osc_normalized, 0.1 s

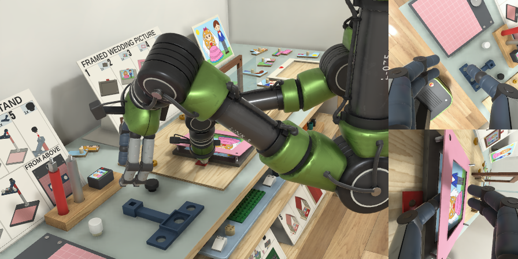R 576 -126 51, 40 -78 -48, 18 -45 87, 31, tips 0 -19 147, 12 30 145, -12 30 146. L 442 360 271, 32 12 -94, 73 -66 17, 42, tips 0 30 146, 12 -29 147, -12 -29 147. Base. Camera -46 907 684, 48 -76 -44, -86 -50 -8

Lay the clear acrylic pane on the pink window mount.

[0.001, 0.011, 0.000, 0.000, 0.000, 0.000, 0.48, 0.000, 0.000, 0.000, 0.000, 0.000, 0.000, 0.000, 0.000, 0.000, 0.000, 0.000, 0.000, 0.000, 0.000, 0.000, 0.32, 0.000, 0.000, 0.000, 0.000, 0.000, 0.000, 0.000, 0.000, 0.000, 0.000, 0.000, 0.000]
